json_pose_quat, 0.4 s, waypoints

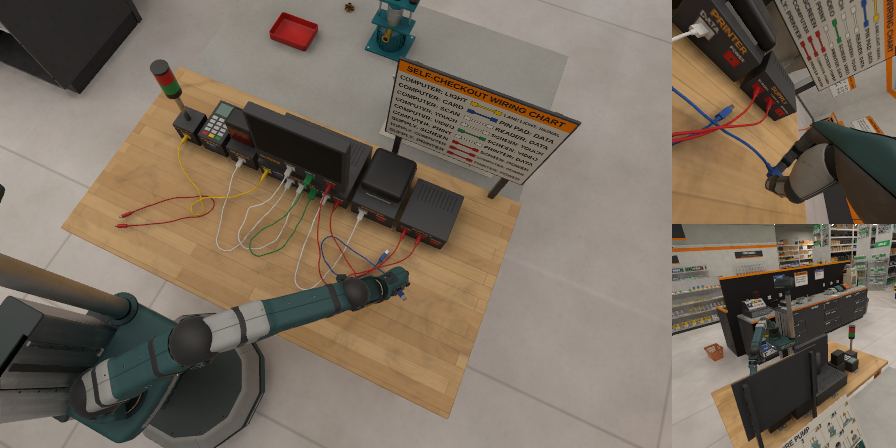R 601 549 934, 34 -4 -94, 40 91 11, 3, tips 18 33 125, 16 58 126, 6 45 62. Base. Camera 543 266 2088, -15 31 -94, 90 43 0
{"arm": {"position": [0.601, 0.549, 0.934], "rotation": [0.170, 0.211, 0.962, 0.018], "gripper": 0.003, "thumb": [0.018, 0.033, 0.125], "index": [0.016, 0.058, 0.126], "middle": [0.006, 0.045, 0.062]}, "base": [0.000, 0.000, 0.000]}

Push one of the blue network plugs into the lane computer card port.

{"arm": {"position": [0.590, 0.532, 0.980], "rotation": [0.298, 0.125, 0.945, 0.057], "gripper": 0.000, "thumb": [0.019, 0.043, 0.122], "index": [0.017, 0.049, 0.123]}, "base": [0.000, 0.000, -0.001]}
